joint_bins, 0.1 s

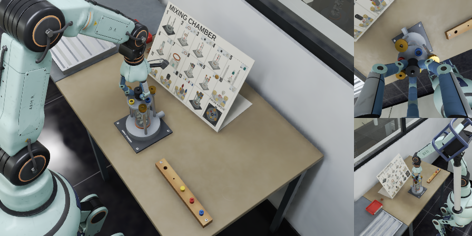R joints -15 9 117 -3 44 166, 375 103 208, 0 0 -100, -85 -52 0, 25, tips 0 -21 146, 17 10 146, -18 10 147. Torso joints 219. Base. Camera -9 -684 1235, 33 49 -81, 82 -57 -1

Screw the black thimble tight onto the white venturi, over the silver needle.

128 128 128 128 127 105 48 128 126 128 130 129 129 125 130 129 128 128 128 128
